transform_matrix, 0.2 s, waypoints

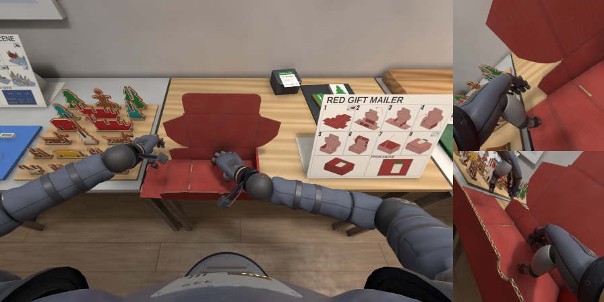R 460 23 830, 30 22 -93, 75 55 37, 50, tips 15 15 124, 21 80 125, 4 80 125, -13 80 122, -27 83 109. L 510 251 855, 13 -1 -99, -99 6 -13, 70, tips 15 -4 124, 21 -89 125, 4 -89 125, -12 -90 121, -27 -89 109. Base. Head 0 56. Camera 120 1 1449, 57 0 -82, 0 -100 0
right matrix: -0.587 0.754 0.296 0.460 0.810 0.546 0.215 0.023 0.001 0.366 -0.931 0.830; gripper: 0.050; thumb: 0.015 0.015 0.124; index: 0.021 0.080 0.125; middle: 0.004 0.080 0.125; ring: -0.013 0.080 0.122; little: -0.027 0.083 0.109
left matrix: -0.058 -0.989 0.134 0.510 -0.998 0.057 -0.012 0.251 0.004 -0.134 -0.991 0.855; gripper: 0.070; thumb: 0.015 -0.004 0.124; index: 0.021 -0.089 0.125; middle: 0.004 -0.089 0.125; ring: -0.012 -0.090 0.121; little: -0.027 -0.089 0.109
base: 0.000 0.000 0.000
head: 0.000 0.969

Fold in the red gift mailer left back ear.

right matrix: -0.587 0.755 0.292 0.459 0.810 0.547 0.212 0.020 0.000 0.361 -0.932 0.823; gripper: 0.067; thumb: 0.013 -0.002 0.123
left matrix: -0.023 -0.988 0.152 0.512 -0.999 0.019 -0.033 0.215 0.029 -0.152 -0.988 0.834; little: -0.027 -0.092 0.108
